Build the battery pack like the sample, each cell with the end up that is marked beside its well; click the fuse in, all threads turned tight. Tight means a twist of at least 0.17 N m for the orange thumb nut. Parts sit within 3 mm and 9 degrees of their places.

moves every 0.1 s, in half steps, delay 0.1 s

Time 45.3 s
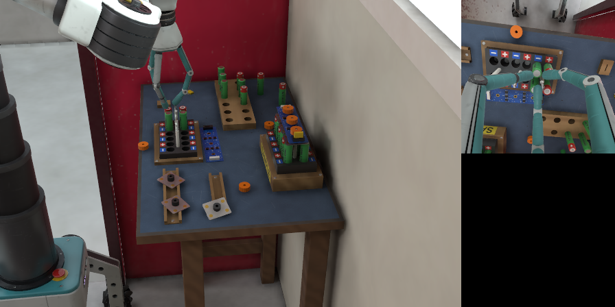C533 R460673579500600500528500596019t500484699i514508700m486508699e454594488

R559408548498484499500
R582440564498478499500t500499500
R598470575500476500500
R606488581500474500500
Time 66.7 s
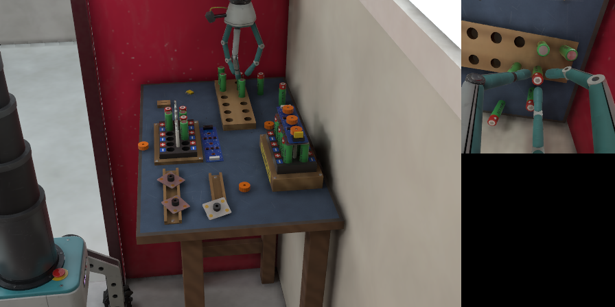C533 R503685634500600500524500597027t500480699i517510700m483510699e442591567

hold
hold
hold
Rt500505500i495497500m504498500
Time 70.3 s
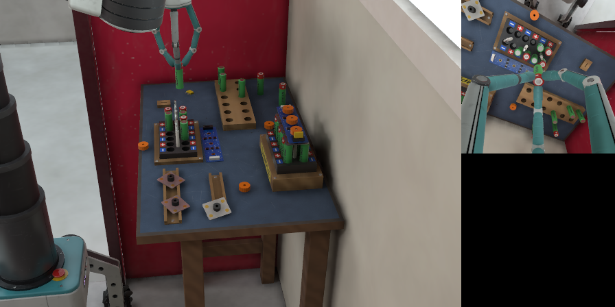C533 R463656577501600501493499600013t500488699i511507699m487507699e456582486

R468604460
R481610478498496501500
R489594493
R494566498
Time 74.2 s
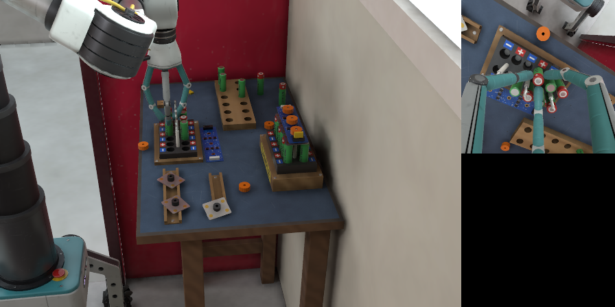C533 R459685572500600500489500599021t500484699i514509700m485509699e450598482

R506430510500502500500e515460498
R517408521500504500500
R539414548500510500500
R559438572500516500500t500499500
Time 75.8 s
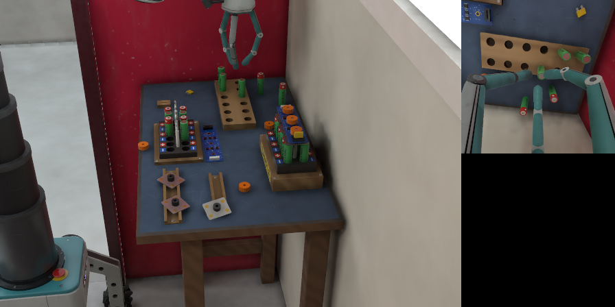C533 R503674623499600500528500596022t500483699i515508700m485508699e454588545

R505534505501502498500
hold
hold
hold
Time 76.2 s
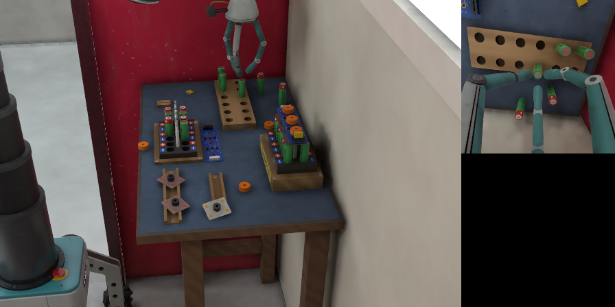C533 R504678623500600500529500596022t500483699i515508700m485508699e453590548

hold
hold
R498506501t500498500i503502500m498502500
R498518501
R498532501t500498500
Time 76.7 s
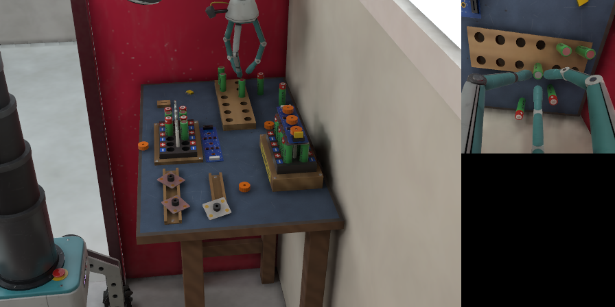C533 R504679623500600500529500596025t500481699i516509700m484509699e452591548

R498538501
R498530501
hold
hold
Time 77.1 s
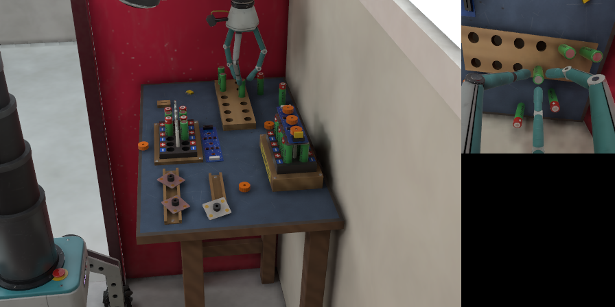C533 R504685623500600500529500596027t500480699i518510700m483510699e451594550

hold
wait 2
Rt500502500i497498500m502498500
Rt500505500i495497500m504497500
Ri495497500m504497500
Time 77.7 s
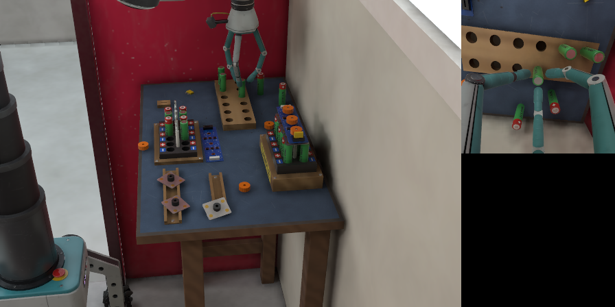C533 R504685623500600500529500596024t500481699i516509700m484509699e451594550

Rt500505500i495497500m504498500
Rt500505500i495497500m504498500
Rt500501500i498499499m502499500
Rt500504498i493496496m507496497
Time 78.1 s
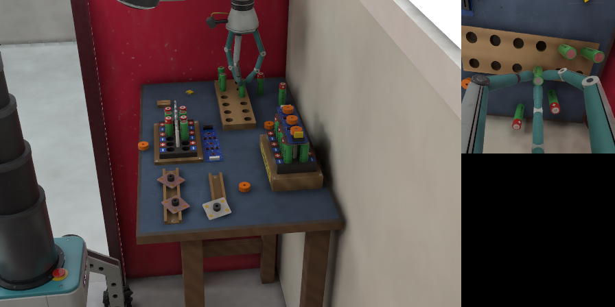C533 R504685623500600500529500596016t500486700i512507701m487507700e451594550

Rt500508497i488493495m512493495
Rm511494495
Ri489494496
Rm510495496
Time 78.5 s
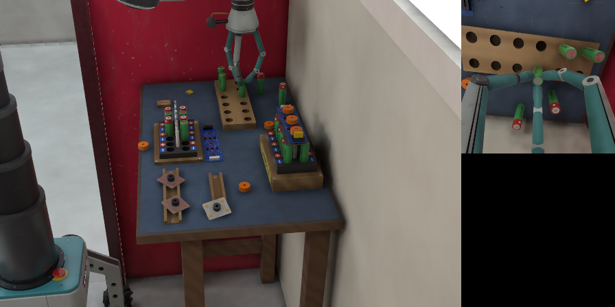C533 R504685623500600500529500596014t500487699i511506699m488506699e451594550

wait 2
R496480501
R496458501
R496422499e522462481
R495394496e527448470
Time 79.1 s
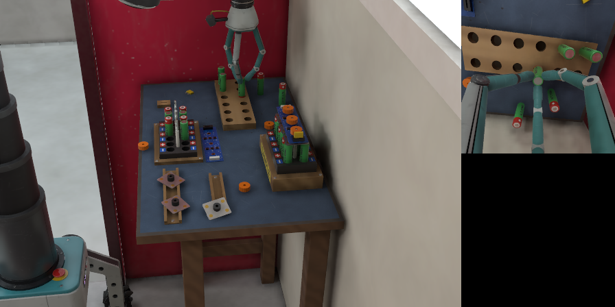C533 R504682623500600501529500596014t500487699i511506699m488506699e452591548

R489372489e534436460
R481366480
R468370464
R458382449
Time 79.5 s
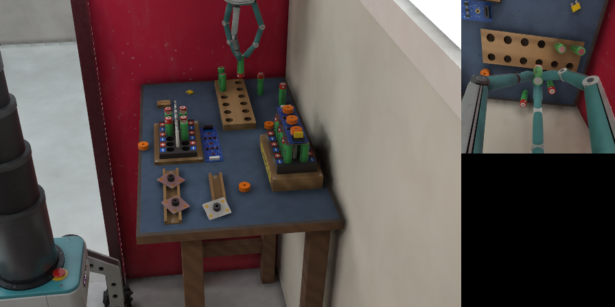C533 R502661621500600501529499596014t500487699i511506699m488506699e458581538

R441408428
R429436410
R418466399498500501500
R413484393e501504376
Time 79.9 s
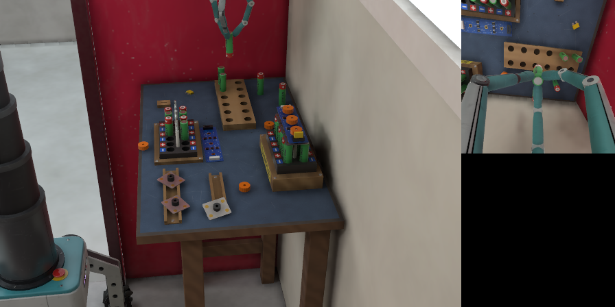C533 R493646609501600501529499596014t500487699i511506699m488506699e462578518

R411496393e494506380
R412500391
R411502393
R413506393
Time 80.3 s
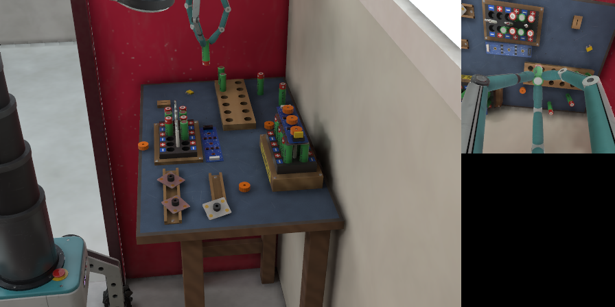C533 R478645589501600500529499596014t500487699i511506699m488506699e460579497

R418524400
R426550409
R439584429
R456608448
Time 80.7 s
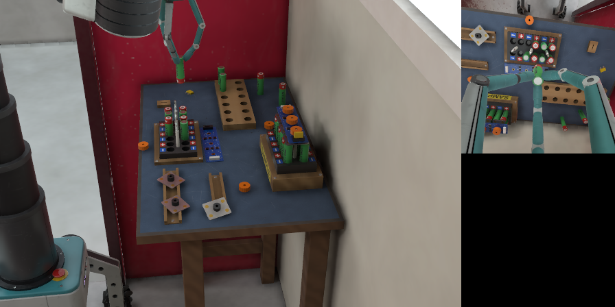C533 R464650572501600501529499596014t500487699i511506699m488506699e454584480

R473624472
R483624485e472556480
R491602493
R496572499
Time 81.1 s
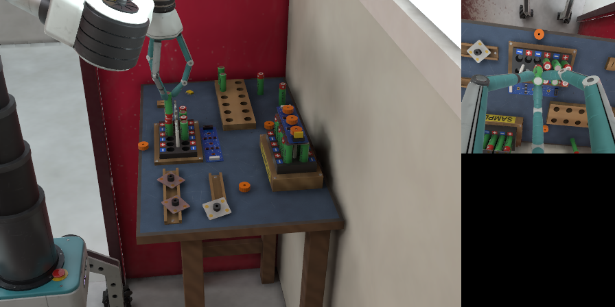C533 R460671567500600500529500596014t500487699i511506699m488506699e449594476

R498538501
R498516501
hold
hold
